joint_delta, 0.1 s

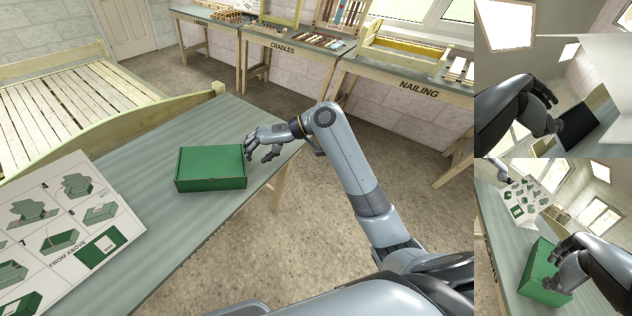R joints 8 33 4 122 80 -85 -39, 499 -184 950, 11 29 -95, 32 89 31, 30, tips 17 24 124, 26 70 125, 6 70 124, -15 71 121. L joints -9 44 57 45 132 -84 -100, 359 690 866, 88 -18 -45, -44 9 -89, 30, tips 17 -24 123, 26 -70 125, 6 -70 125, -15 -70 121. Torso joints 643. Base. Head -15 48. Camera 126 -20 1396, 65 -17 -74, -26 -97 0

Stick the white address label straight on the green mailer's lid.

R500500500500500500500499t500500500i500500499m500500500r500500500 L502499499500498502500497t500498500i500502500m500502500r500502500 B500500500
